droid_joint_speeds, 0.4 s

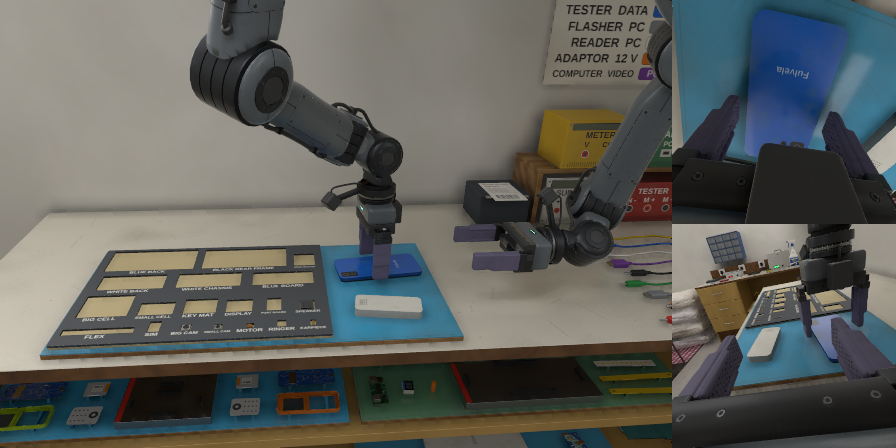R joints -13 25 -40 46 -57 63 137, 120 -114 97, 37 93 0, 93 -37 0, 94. L joints 11 10 -63 72 -34 -64 -12, 257 -5 32, 0 -1 -100, -96 28 0, 90. Torso joints 692. Base. Camera -499 472 499, 81 -42 -40, -46 -89 1

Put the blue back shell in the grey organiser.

[0.00, 0.00, 0.00, 0.00, 0.00, 0.00, 0.00, 0.00, 0.02, -0.02, -0.03, -0.06, 0.04, 0.04, -0.02, 0.25, 0.000, 0.000, 0.000, 0.000]
